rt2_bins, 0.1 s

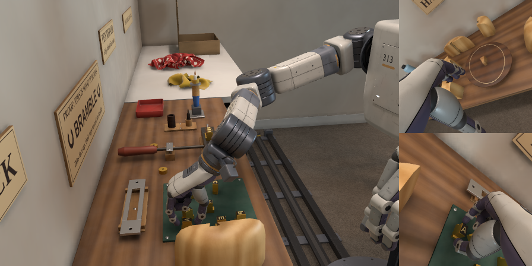R 677 30 35, 0 0 -100, 96 -28 0, 18, tips 15 24 124, 15 70 125, 6 43 74, -10 40 66, -21 39 59. L 490 400 271, 0 0 -100, -100 0 0, 96, tips 15 12 123, 21 -106 124, 4 -106 125, -13 -107 122, -28 -104 102. Base. Camera 818 654 539, -25 -87 -42, -96 29 -3

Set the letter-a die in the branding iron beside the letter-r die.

0 128 128 128 128 128 128 217 128 131 128 128 125 128 128 128 128 128 128 128 128 128 128 128 128 128 128 128 128 0 128 128 128 128 128 128 128 128 128 128 128 128 128 128 128 128 128 128
